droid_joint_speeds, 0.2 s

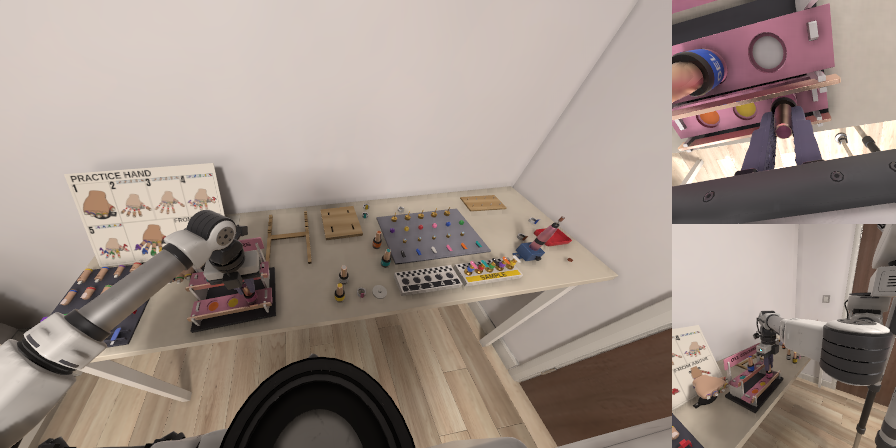R joints -90 91 90 128 89 88 140, 584 166 93, 1 -1 -100, 3 -100 1, 17. Torso joints 633. Base. Head -10 45. Camera 250 -14 627, 70 -12 -71, -17 -98 0

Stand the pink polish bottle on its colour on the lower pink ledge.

[0.00, 0.00, 0.00, 0.00, 0.00, 0.00, 0.00, 0.75, 0.000, 0.000, 0.000, 0.00, 0.00, 0.00]
